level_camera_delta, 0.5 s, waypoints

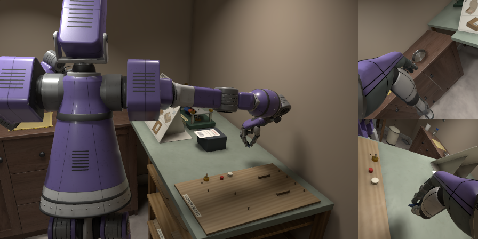R 341 611 1184, 0 100 0, -95 0 32, 4, tips 15 36 124, 24 55 126, 6 55 125, -10 43 56. L -517 480 1355, 0 100 -1, 11 -1 -99, 96, tips 15 12 123, 21 -106 124, 4 -106 125, -13 -107 122. Base. Camera 725, 2 39 92, 100 -4 0

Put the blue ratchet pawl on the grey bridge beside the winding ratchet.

R496482553501558500496t502512496i498491496m500495497r500499500 L500499499500500500500 B500500500
